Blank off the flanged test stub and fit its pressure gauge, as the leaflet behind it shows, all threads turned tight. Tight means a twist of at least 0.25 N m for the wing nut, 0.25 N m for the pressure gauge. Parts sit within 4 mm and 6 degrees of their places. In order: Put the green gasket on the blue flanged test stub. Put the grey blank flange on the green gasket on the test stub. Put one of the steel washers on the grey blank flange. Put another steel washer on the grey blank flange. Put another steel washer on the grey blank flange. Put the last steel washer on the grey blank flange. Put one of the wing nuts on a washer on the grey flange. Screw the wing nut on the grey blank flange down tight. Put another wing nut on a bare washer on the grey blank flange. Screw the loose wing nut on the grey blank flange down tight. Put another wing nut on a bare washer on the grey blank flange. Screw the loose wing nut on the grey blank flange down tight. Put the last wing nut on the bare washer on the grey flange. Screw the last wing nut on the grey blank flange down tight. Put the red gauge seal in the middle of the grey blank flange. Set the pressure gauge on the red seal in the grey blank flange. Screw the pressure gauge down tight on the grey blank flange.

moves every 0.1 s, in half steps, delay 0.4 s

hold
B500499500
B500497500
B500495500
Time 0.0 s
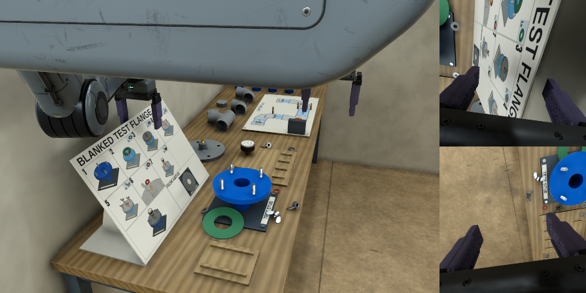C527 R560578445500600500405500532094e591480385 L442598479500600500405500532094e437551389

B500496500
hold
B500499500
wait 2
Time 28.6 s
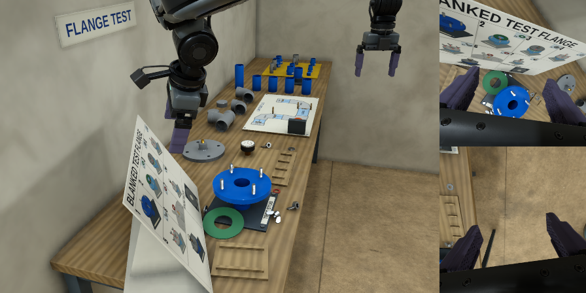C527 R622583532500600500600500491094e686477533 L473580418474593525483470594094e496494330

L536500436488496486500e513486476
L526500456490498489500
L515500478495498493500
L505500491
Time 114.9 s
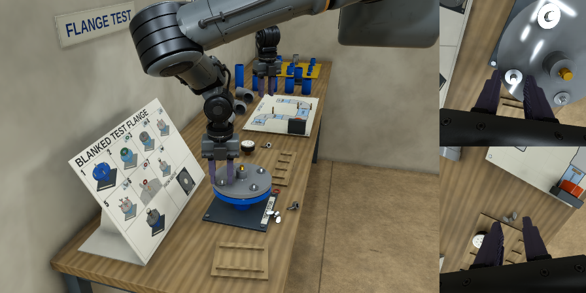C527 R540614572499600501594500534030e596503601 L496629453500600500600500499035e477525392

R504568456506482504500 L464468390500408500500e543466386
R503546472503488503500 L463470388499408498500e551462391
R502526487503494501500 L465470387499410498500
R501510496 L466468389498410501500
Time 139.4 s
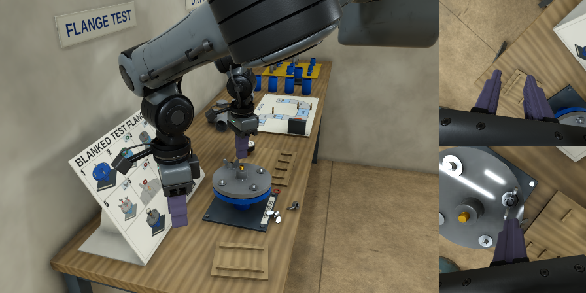C527 R511625479500600500463500593000e523527545 L475607387500600500474500596035e509506330

R480504492500538500500
R488512496500526500500
R493518498500514500500
R497518499500506500500
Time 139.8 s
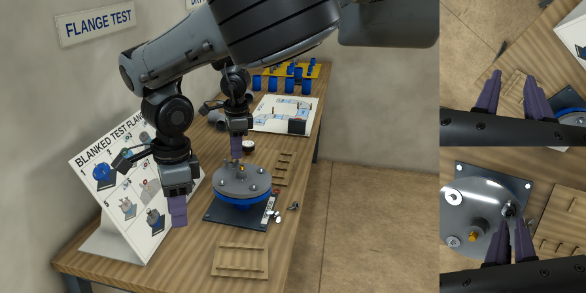C527 R508624477500600500489500599012e521525543 L475607387500600500474500596035e509506330

R500514500500502500482
R500508500
hold
hold
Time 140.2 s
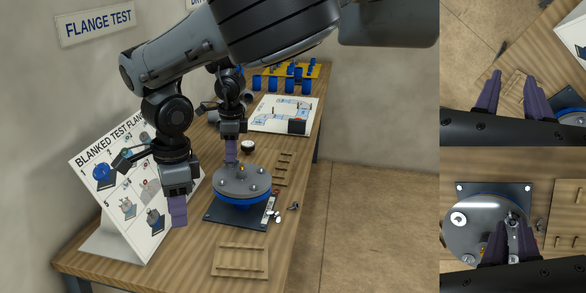C527 R504626476500600500514500599018e522528541 L475607387500600500474500596035e509506330

hold
hold
R498500501500504500500
R498500501500526500500
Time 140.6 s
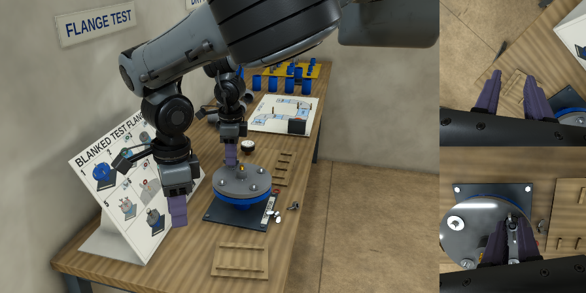C527 R504628476500600500515500599018e522529540 L475607387500600500474500596035e509506330

R498500501500552500500
R498500501500568500500e504510501
R498500501500570500500e497496499
R498500501500546500500
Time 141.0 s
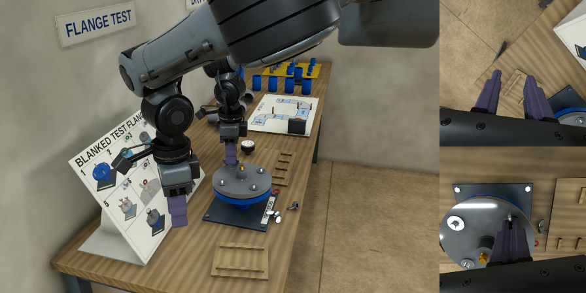C527 R504628476500600500516500599003e522529540 L475607387500600500474500596035e509506330

R498500501500518500500
hold
hold
R498500501500526500500
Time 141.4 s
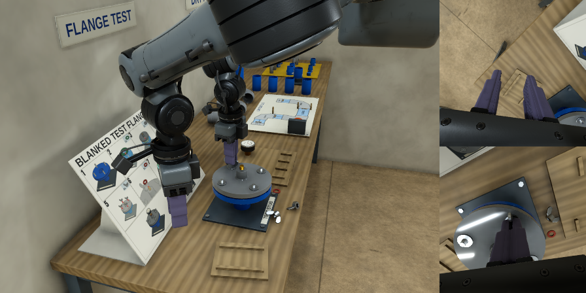C527 R504628476500600500557500582003e523530541 L475607387500600500474500596035e509506330

R498500501500548500500
R498500501500538500500
hold
hold
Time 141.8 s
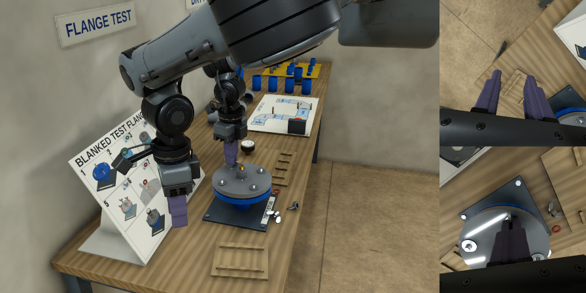C527 R504628476500600500563500578003e523530541 L475607387500600500474500596035e509506330

R500500500502504499514
hold
hold
hold
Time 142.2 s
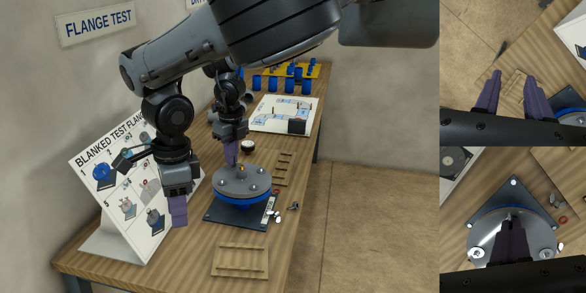C527 R504628476500600499578500562003e524532542 L475607387500600500474500596035e509506330

R500498500
R500492500e494484502
R503484501498502501513e491474505
R511472509498508501500e491462518
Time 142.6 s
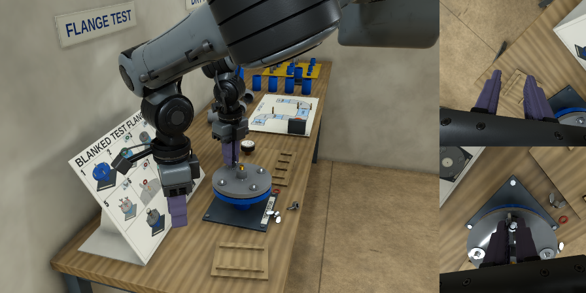C527 R504628476500600500579500561017e524532541 L475607387500600500474500596035e509506330

R527466523496516499500e500464538
R548474541493530498500e524486570
R569496554489542498500e548510591
R578528556486548496500
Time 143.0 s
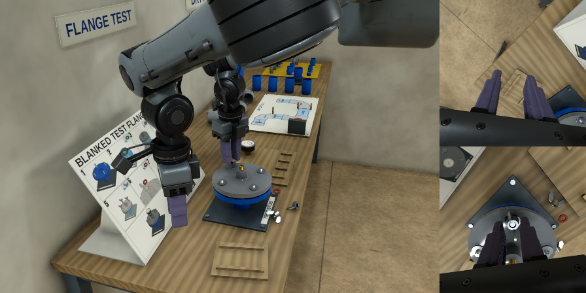C527 R504627476500600500580500561024e523530541 L475607387500600500474500596035e509506330

R571556547486552496500e583556581
R554578528487550494500e580568555
R533584510489544493500
R515568499492534496500
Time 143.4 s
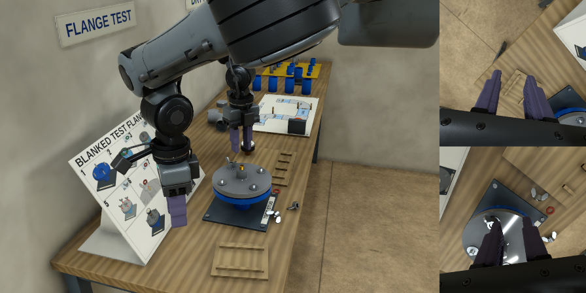C527 R514621484500600494591502542030e527526555 L475607387500600500474500596035e509506330

R502546495495522498500
R499522496496510499500
R499506498
R500500500500500500500
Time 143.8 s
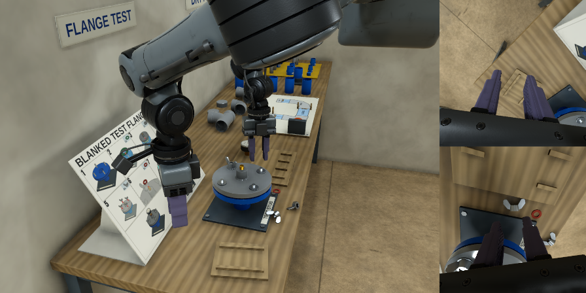C527 R526637491500599485600501506030e543539568 L476607387500600500474500596035e509506330

hold
hold
hold
hold
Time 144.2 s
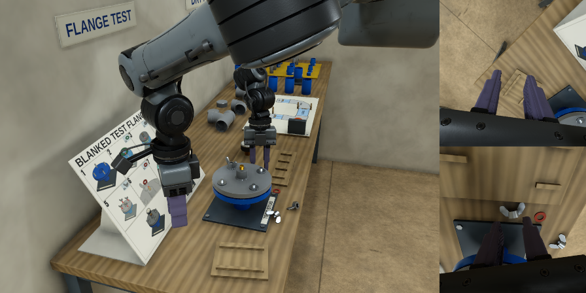C527 R526643490499598482600500495030e547543568 L475607387500600500474500596035e509506330

R501510497501500502500
R502522493501500504500
R503536490504498505500
R501542491504498505500
R499538492
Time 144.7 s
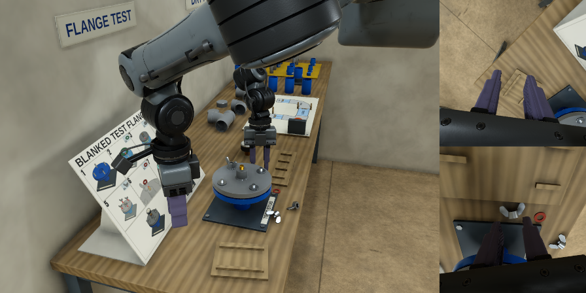C527 R526643490500598482600500495030e547543568 L475607387500600500474500596035e509506330

R498530494
R499520496
R502512499
hold
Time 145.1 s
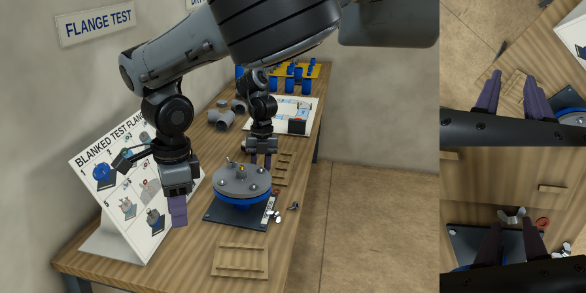C527 R527650488497599484600503496030e547547565 L475607387500600500474500596035e509506330

hold
R498500501501500502470
hold
hold
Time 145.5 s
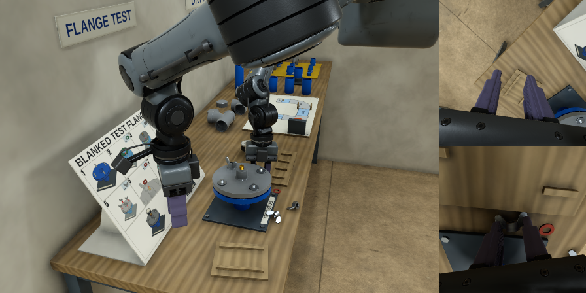C527 R527655487496599484600503496030e547550562 L475607387500600500474500596035e509506330

hold
hold
hold
hold
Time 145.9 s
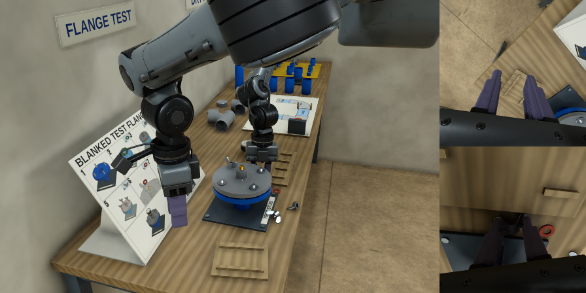C527 R527655488496599484600504496030e548550562 L475607387500600500474500596035e509506330

R503504501
R503496501
R500480500e491486503
R498464501
